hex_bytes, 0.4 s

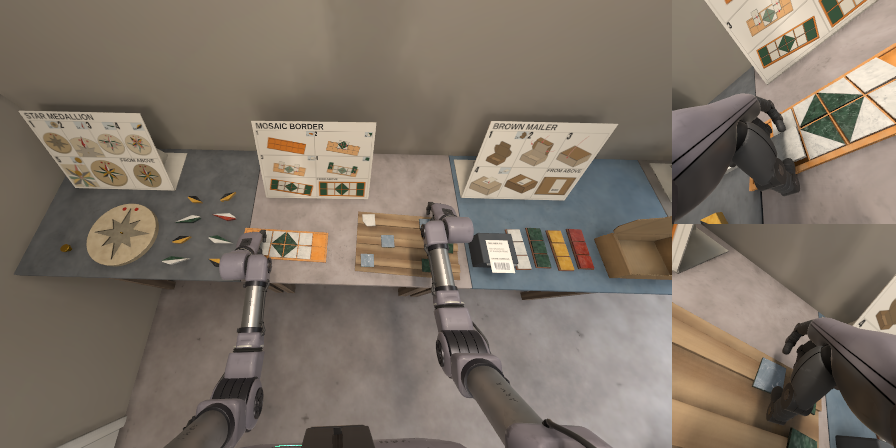R 351 834 345, 0 100 0, 19 0 98, 32, tips 16 14 110, 24 79 111, 5 43 74, -11 40 66, -27 38 59. L -273 859 247, 0 100 0, 7 0 -100, 26, tips 15 -19 109, 23 -75 110, 5 -45 63, -12 -43 56, -28 -41 51. Base. Head -2 68. Camera 881, 0 93 37, 100 0 0

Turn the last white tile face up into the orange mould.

800800800800800800AA38008008008008008008008008008008008008008008007DF7FD84E800800800E38800800800800800800800800800800800800800800800800800800800800
